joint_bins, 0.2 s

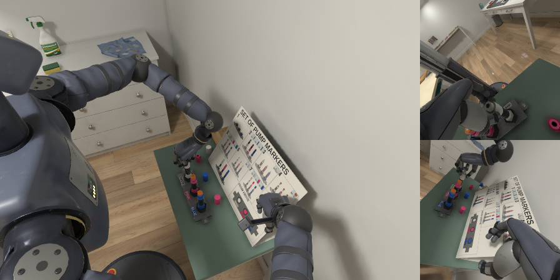R joints 76 52 -93 99 97 -44 -31, 519 -157 203, 0 0 -100, 34 94 0, 45, tips 15 16 124, 23 77 125, 6 77 125, -10 40 66, -22 40 60. L joints 74 36 -104 89 104 -93 -136, 405 203 123, 0 -1 -100, 99 -15 0, 16, tips 20 -31 124, 23 -65 125, 5 -61 125, -10 -43 56, -22 -42 50. Torso joints 823. Camera 243 -423 929, 26 63 -73, 91 -41 -3

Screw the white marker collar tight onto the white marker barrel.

128 128 128 128 128 128 128 121 128 128 128 128 128 128 128 128 128 128 128 128 128 128 128 130 121 123 133 113 118 103 3 127 128 128 128 129 128 128 128 128 128 128 128 128 128 128 128
